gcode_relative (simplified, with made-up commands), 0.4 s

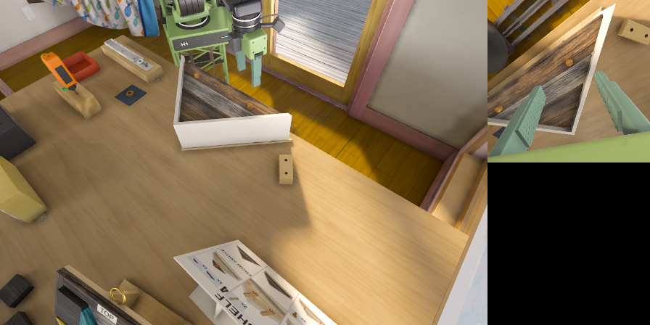R 801 106 231, 0 0 -100, 96 27 0, 70. Base. Camera 1398 -25 703, -55 9 -83, 23 97 -5

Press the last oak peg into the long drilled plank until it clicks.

M2
